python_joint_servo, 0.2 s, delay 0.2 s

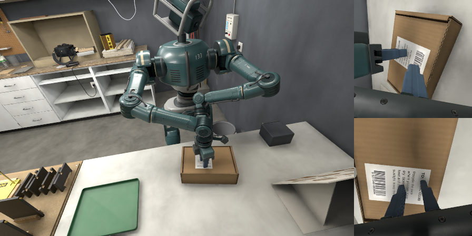R joints 84 12 -101 81 -94 77 -26, 475 -6 92, 1 0 -100, 99 11 1, 29. L joints 84 17 -114 129 -153 89 20, 382 10 128, 68 -13 -72, -70 15 -70, 0. Torso joints 478. Base. Camera 926 -128 711, -79 4 -61, 13 99 -10
right.servo_j([1.472, 0.206, -1.769, 1.414, -1.648, 1.340, -0.455])
right.gripper.move(0.029)
left.servo_j([1.471, 0.304, -1.984, 2.255, -2.672, 1.547, 0.357])
left.gripper.move(0.000)
torso.move(0.478)
base.move(0.000, 0.000, 0.000)

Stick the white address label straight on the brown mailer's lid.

right.servo_j([1.459, 0.201, -1.774, 1.398, -1.644, 1.336, -0.468])
right.gripper.move(0.030)
left.servo_j([1.469, 0.305, -1.993, 2.152, -2.644, 1.442, 0.310])
base.move(0.000, 0.000, -0.001)
